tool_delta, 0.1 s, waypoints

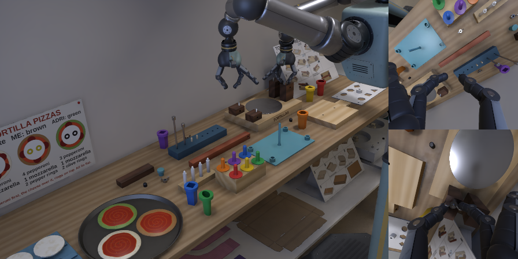R 395 792 1954, -1 100 1, -94 -1 34, 19, tips 0 -19 145, 23 101 131, 0 18 147, -23 98 133. L 97 640 1566, 0 100 1, -100 0 -3, 20, tips 0 20 145, 23 -103 129, 0 -18 147, -23 -100 131. Base. Camera 949, -4 47 88, 100 8 0

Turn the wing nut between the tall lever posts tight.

R500500500500500497484t500501498i500503498m500498498r500505495 L499500499500500500501t500500500i500500501m500500500r500496496 B500500500
